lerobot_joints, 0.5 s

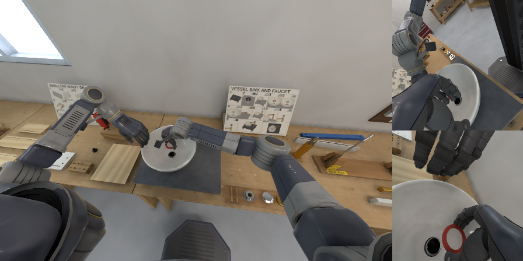R joints -8 66 -81 67 48 -55 29, 489 196 966, 0 0 -100, 65 76 0, 52, tips 15 14 124, 24 80 125, 6 81 125, -11 43 56, -22 42 51. L joints 69 71 -75 80 106 -102 -88, 417 322 1052, 0 0 -100, 21 98 0, 45, tips 15 -17 124, 21 -76 125, 4 -77 125, -13 -77 122, -27 -79 109. Torso joints 681. Base. Camera 111 12 1539, 65 8 -76, 13 -99 0
{"right_j1.pos": -7.7, "right_j2.pos": 66.1, "right_j3.pos": -81.5, "right_j4.pos": 66.6, "right_j5.pos": 47.6, "right_j6.pos": -54.6, "right_j7.pos": 29.4, "right_grip.pos": 54, "right_thumb_x.pos": 15.4, "right_thumb_y.pos": 13.9, "right_thumb_z.pos": 124.0, "right_index_x.pos": 24.2, "right_index_y.pos": 80.3, "right_index_z.pos": 125.3, "right_middle_x.pos": 6.5, "right_middle_y.pos": 80.6, "right_middle_z.pos": 125.2, "right_ring_x.pos": -10.5, "right_ring_y.pos": 42.6, "right_ring_z.pos": 56.0, "right_little_x.pos": -22.0, "right_little_y.pos": 42.0, "right_little_z.pos": 51.0, "left_j1.pos": 68.6, "left_j2.pos": 70.7, "left_j3.pos": -74.6, "left_j4.pos": 80.0, "left_j5.pos": 105.6, "left_j6.pos": -102.2, "left_j7.pos": -87.9, "left_grip.pos": 47, "left_thumb_x.pos": 15.4, "left_thumb_y.pos": -17.0, "left_thumb_z.pos": 124.3, "left_index_x.pos": 20.6, "left_index_y.pos": -76.4, "left_index_z.pos": 125.1, "left_middle_x.pos": 4.5, "left_middle_y.pos": -77.0, "left_middle_z.pos": 125.5, "left_ring_x.pos": -12.7, "left_ring_y.pos": -77.3, "left_ring_z.pos": 121.7, "left_little_x.pos": -27.0, "left_little_y.pos": -78.8, "left_little_z.pos": 109.4, "t1.pos": 680.8, "forward.pos": 0.0, "left.pos": 0.0, "turn_left.pos": 0.0}

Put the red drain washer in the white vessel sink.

{"right_j1.pos": -7.9, "right_j2.pos": 63.6, "right_j3.pos": -82.4, "right_j4.pos": 66.0, "right_j5.pos": 45.0, "right_j6.pos": -52.7, "right_j7.pos": 30.5, "right_grip.pos": 38, "right_thumb_x.pos": 14.4, "right_thumb_y.pos": 25.9, "right_thumb_z.pos": 123.0, "right_index_x.pos": 23.3, "right_index_y.pos": 75.0, "right_index_z.pos": 125.3, "right_middle_x.pos": 6.5, "right_middle_y.pos": 75.4, "right_middle_z.pos": 124.3, "right_ring_x.pos": -10.7, "right_ring_y.pos": 42.8, "right_ring_z.pos": 55.8, "right_little_x.pos": -21.6, "right_little_y.pos": 42.0, "right_little_z.pos": 50.9, "left_j1.pos": 68.6, "left_j2.pos": 70.7, "left_j3.pos": -74.6, "left_j4.pos": 80.1, "left_j5.pos": 105.6, "left_j6.pos": -102.2, "left_j7.pos": -87.9, "left_grip.pos": 47, "left_thumb_x.pos": 15.5, "left_thumb_y.pos": -16.8, "left_thumb_z.pos": 124.3, "left_index_x.pos": 20.5, "left_index_y.pos": -77.1, "left_index_z.pos": 124.7, "left_middle_x.pos": 4.5, "left_middle_y.pos": -77.4, "left_middle_z.pos": 125.3, "left_ring_x.pos": -12.5, "left_ring_y.pos": -77.5, "left_ring_z.pos": 121.2, "left_little_x.pos": -26.7, "left_little_y.pos": -78.9, "left_little_z.pos": 108.7, "t1.pos": 680.8, "forward.pos": -0.1, "left.pos": 0.0, "turn_left.pos": 0.0}
